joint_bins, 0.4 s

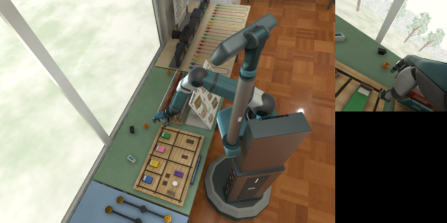R joints -65 63 99 -22 12, 288 552 880, -8 11 -99, 56 83 5, 42, tips 15 8 125, 15 86 126, 7 44 74. Torso joints 797. Base. Camera -544 414 2203, 57 5 -82, -10 -99 -12

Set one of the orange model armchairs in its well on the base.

127 128 128 128 128 111 128 128 128 128 128 128 128 128 128 128 196 122 90
